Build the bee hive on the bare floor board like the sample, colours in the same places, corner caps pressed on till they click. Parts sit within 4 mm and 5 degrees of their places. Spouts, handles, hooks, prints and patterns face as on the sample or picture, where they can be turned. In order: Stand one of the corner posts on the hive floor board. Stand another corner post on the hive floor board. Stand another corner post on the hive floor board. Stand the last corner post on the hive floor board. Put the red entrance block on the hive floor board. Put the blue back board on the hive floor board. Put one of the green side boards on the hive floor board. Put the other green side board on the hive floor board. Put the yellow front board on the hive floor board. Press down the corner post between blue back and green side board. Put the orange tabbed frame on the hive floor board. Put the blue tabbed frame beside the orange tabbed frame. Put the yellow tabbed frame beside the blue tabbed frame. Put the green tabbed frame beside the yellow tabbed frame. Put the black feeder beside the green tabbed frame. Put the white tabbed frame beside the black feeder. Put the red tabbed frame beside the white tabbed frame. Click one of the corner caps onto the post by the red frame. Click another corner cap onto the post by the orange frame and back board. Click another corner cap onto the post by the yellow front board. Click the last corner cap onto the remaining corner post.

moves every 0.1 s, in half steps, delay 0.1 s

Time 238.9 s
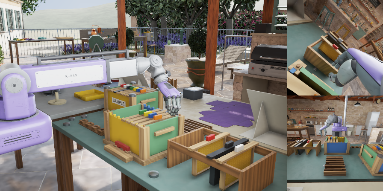C514 R534597555498600501569502428023t515529622i521566623m504566623r488566619l472568608e489546562

R589514415498504499500
R590512414
R589512415500504497500
R589512415
R589514415498502496500
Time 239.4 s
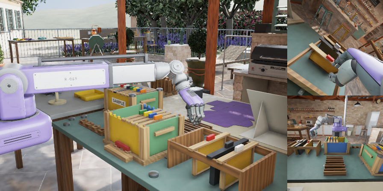C514 R556600535499600501567501426023t515529622i521566623m504566623r488566619l472568608e509549546

R589514415498502496500
R582514420
R575510428498502499500
R563508438498502499500
R550506451
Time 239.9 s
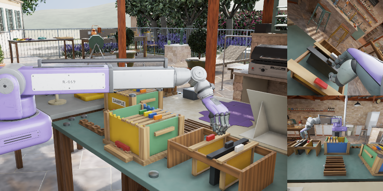C514 R576603516500600500566500425023t515529622i521566623m504566623r488566619l472568608e529552531

R534504466500502497500
R521502479
R509500489
hold
hold
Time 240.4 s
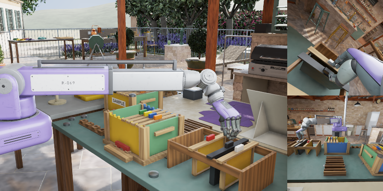C514 R583604509501600500565499424023t515529622i521566623m504566623r488566619l472568608e537554525

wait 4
R499498502
hold
hold
R497498500
hold
hold
R498510499
R498524499
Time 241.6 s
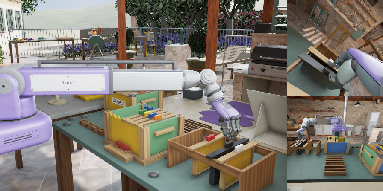C514 R583604510501600500565499424023t515529622i521566623m504566623r488566619l472568608e537554525

R498536499499500502500
R497540500
R497534500
R498524499
R498512499
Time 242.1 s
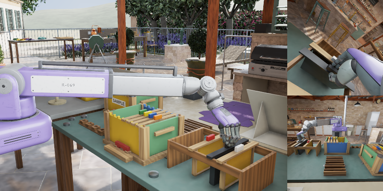C514 R583612510500600499565499424023t515529622i521566623m504566623r488566619l472568608e537560525

hold
hold
hold
Rt500512499i500493499m500495500r500499500l500499500
Rt500513499i500491498
Rt501513498i500490498m500495500
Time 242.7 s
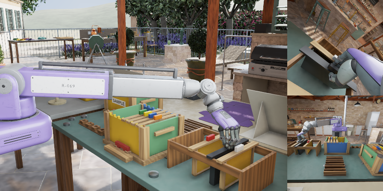C514 R583614509500600499565499424019t515531622i521565623m504566623r488566619l472568608e537562525

Rt502513497i500490497m500494499
Rt502517495m500494499
Rt502519493m500493498
Rt502519493m500493498
Rt502520493
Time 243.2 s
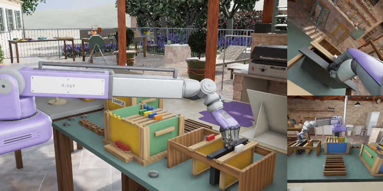C514 R583614510500600499565499424008t515538622i522561622m504562624r488566619l472567608e537562525

Rt501520492i500489497
hold
hold
R500488500
R500472500
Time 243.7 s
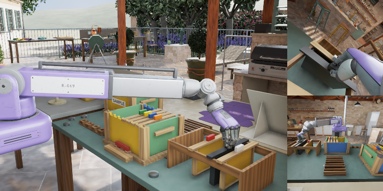C514 R583614509500600499565499424008t515540623i523562623m503563624r488566619l472567608e537562525

R498444499
R496420499
R497396500
R497382500
R500374500
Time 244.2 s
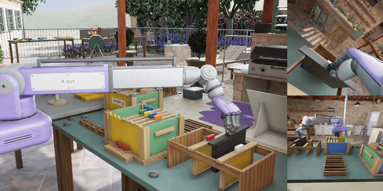C514 R583597510500600499565499424008t515540623i523562623m503563624r488565619l472567608e537550525

R497374500
R492380506
R480384517
R456406539
R435432560
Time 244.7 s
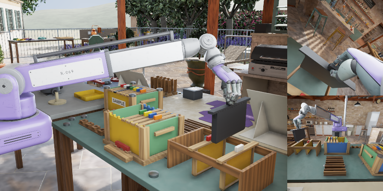C514 R581568512500600499565499424008t515540623i523562623m503563624r488565619l472567608e536525526

R419462573
R414482582
R410494584
R409496585
R410496584
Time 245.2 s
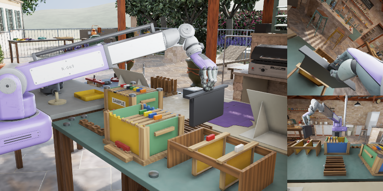C514 R561561530500600499565499424008t515540623i523562623m503563624r488565619l472567608e519517541

R413496583
R410496584
R410496584502500501500
R410496584
R411496585
